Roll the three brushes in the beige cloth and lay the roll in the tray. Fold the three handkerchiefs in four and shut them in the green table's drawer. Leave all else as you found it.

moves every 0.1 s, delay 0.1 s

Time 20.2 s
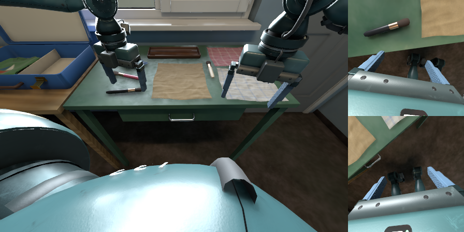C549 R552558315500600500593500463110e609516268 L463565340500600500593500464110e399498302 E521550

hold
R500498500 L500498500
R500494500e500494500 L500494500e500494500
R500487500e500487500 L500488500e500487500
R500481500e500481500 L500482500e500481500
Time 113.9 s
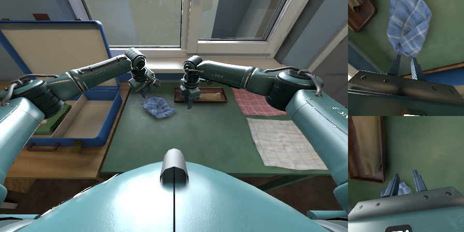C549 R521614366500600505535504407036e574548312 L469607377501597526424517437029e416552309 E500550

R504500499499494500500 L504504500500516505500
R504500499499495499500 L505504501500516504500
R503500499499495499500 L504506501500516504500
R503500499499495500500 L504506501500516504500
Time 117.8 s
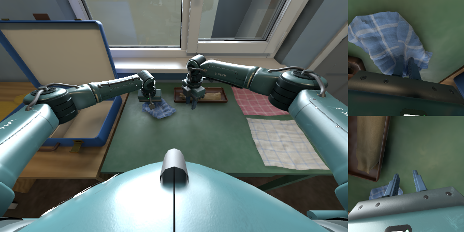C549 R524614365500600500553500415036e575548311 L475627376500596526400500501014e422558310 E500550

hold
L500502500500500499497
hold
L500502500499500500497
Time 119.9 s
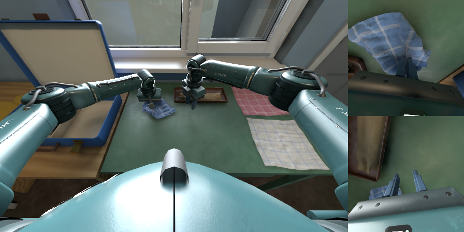C549 R524614365500600500553500415036e575548311 L475625375500597526400500501005e421557309 E500550

L496479497499497499500
L494478495499494498500
L492481493498490497500
L491484492498487497500
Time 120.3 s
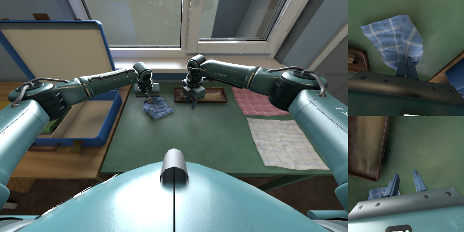C549 R524614365500600500553500415036e575548311 L472616373501597525400502493005e416553309 E500550

L492488494498489497500
L495493496498492498500
L498497498
hold
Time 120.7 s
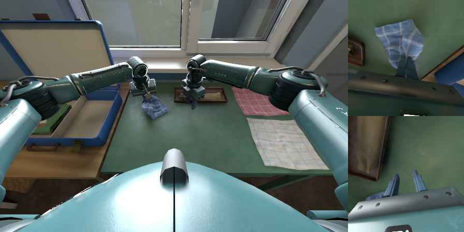C549 R524614365500600500553500415036e575548311 L470613372500598522402505481005e414552308 E500550

hold
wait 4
L501501500
hold
hold
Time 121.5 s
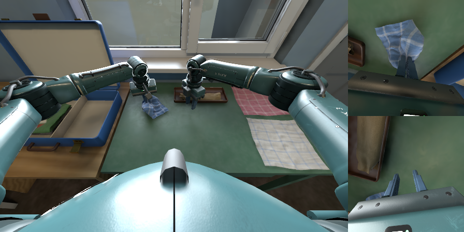C549 R524614365500600500553500415036e575548311 L470613372500598522402505481005e414552308 E500550

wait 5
R499500500500500501508 L499500499500498499500
R498500500500501501500 L499500499500495498500
R497500500499503503500 L499501499499490497500
R495500501499504504500 L499501499498487496500
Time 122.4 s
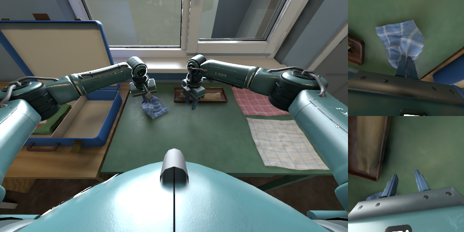C549 R523613365498600500552501414044e575549311 L470613371501598522404507474005e414553308 E500550

R493500501500504505500 L499501498498485495500
R491500500500505505500 L498501498498484494500
R491500500500506505500 L498502498497484494500
R490501501499506505500 L498502498497484494500
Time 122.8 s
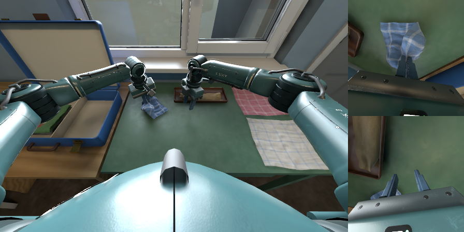C549 R520614366491600500545504411044e576550311 L469613371505598519413513453005e413554307 E500550

R489501501499506506500 L498502498497484494500
R488501501499506506500 L498501498497484494500
R488501500499506505500 L497502498496484495500e498500499
R487501500499507505500 L497502498496484495500
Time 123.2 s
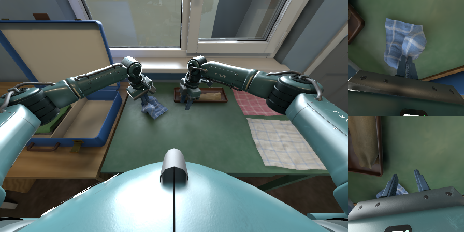C549 R515614366483598500537506407044e575552311 L468614370509599515428517433005e411556306 E500550

R486501501499507506500 L497502499497484495500
R486501501498507506500 L497502498496484494500
R485502500498508506500 L497502498496485494500
R483503500498508506500 L497502498496485495500
